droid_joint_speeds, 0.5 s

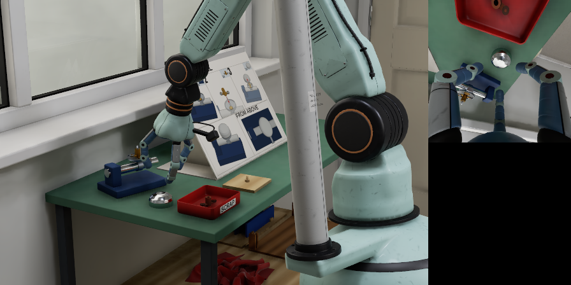R joints -15 16 119 -7 19 -77, 447 120 92, 27 7 -96, -14 99 3, 66, tips 0 -41 146, 35 21 147, -36 21 147. Torso joints 231. Camera -856 997 612, 76 -59 -28, -62 -79 -1

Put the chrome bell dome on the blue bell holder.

[0.01, 0.44, -0.53, 0.11, 0.58, -0.10, 0.54, 0.000, 0.000, 0.000, 0.000, 0.000, 0.000, 0.000, 0.000, 0.000, 0.000]
